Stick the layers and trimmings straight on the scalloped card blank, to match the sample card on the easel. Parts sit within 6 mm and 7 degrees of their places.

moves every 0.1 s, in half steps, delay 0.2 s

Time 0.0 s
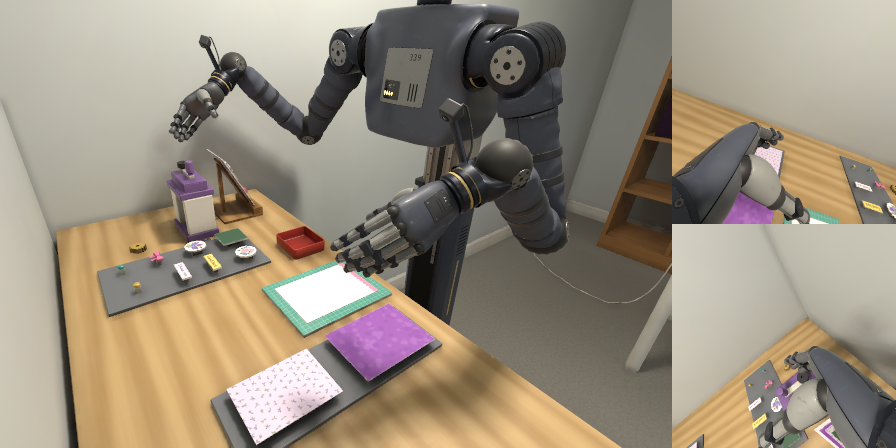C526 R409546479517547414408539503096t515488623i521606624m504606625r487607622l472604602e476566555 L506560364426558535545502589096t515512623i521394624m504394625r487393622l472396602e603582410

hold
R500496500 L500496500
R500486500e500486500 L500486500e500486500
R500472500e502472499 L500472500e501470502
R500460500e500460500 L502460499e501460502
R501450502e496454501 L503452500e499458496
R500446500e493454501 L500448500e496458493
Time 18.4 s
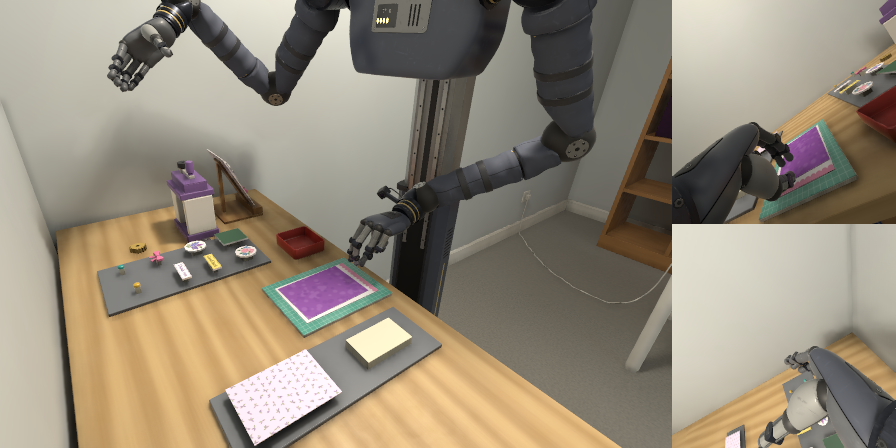C526 R401511444531547418409539488096t515488623i521606624m504606625r487607622l472604602e454531530 L509605415459584464564555555012t515467624i524439625m506440625r490459566l478461560e614541434

L431488441513508486500e454528453
L432494442514510485500e446530439
L439508450511508487500e443526450
L446520459e444520463
L460526470
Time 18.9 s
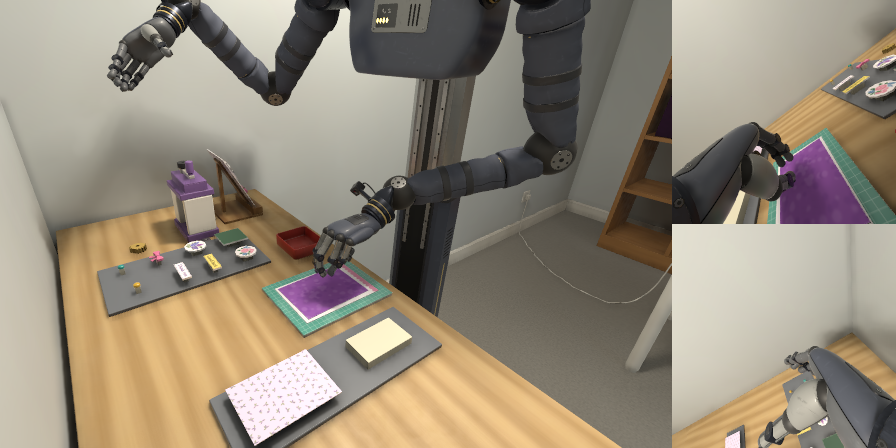C526 R401511444531547418409539488096t515488623i521606624m504606625r487607622l472604602e454531530 L491603400468592477574539555012t515467624i524439625m506440625r490459566l478461560e601548424

L469524479
L484524488
L497522495
L502522499
L502520499
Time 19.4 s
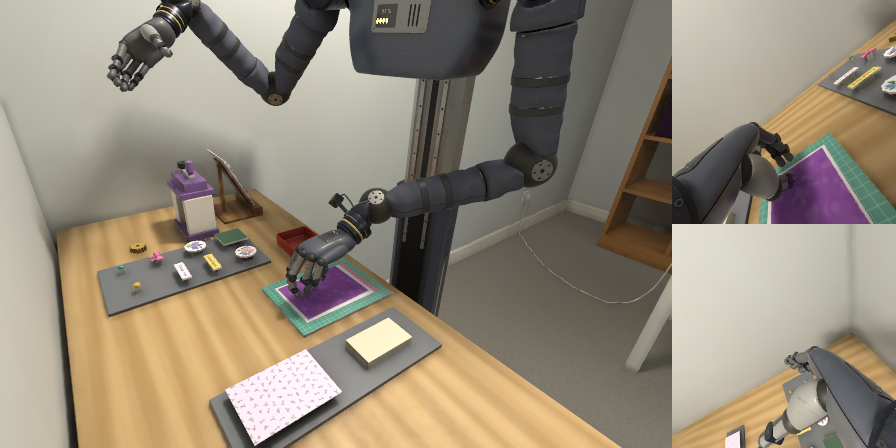C526 R401511444531547418409539488096t515488623i521606624m504606625r487607622l472604602e453531530 L482609394470593478575537554012t515467624i524439625m506440625r490459566l478461560e593550421

L503516501
Lt501504502
hold
L498512497t502507503
L498510497t502512502i500496500m500495500
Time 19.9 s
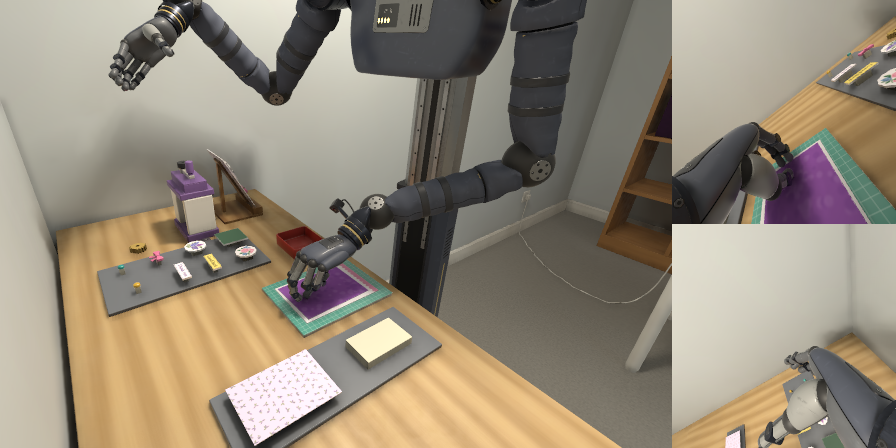C526 R401511444531547418409539488096t515488623i521606624m504606625r487607622l472604602e454531530 L483611395469593478575538554008t514463623i524439625m506440625r490459566l478461560e592550421

L498494497t503514502
L500474496t503515502
L505458485499500503500t502512502
L512450472496500505500t499500500
L522452450495500507500t498495499
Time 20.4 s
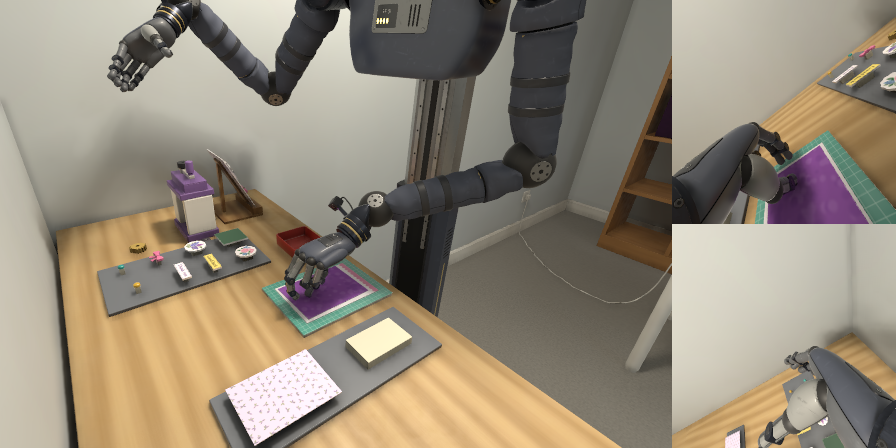C526 R400512443531547418409539488096t515488623i521606624m504606625r487607622l472604602e453531530 L482607394470593478575537555025t516476625i524436625m507435625r490459566l478461560e594550419

L527456431493500508500e536488463
L531466417493500508500t499496499e537486460
L532476412493500508500t500498500
L533484409493500511500
L534492411493500511500
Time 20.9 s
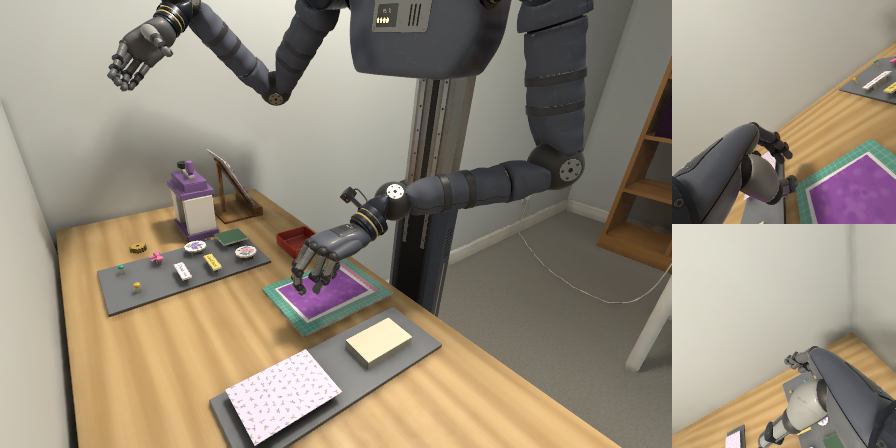C526 R401511444531547418409539488096t515488623i521606624m504606625r487607622l472604602e454531530 L488596377463589473572545552022t515472624i524435625m507435625r490459566l478461560e603547408

L535504413493500508500
L530516416493498508500e501502509
L522528434493498508500
L515536461494500506500
L508526486
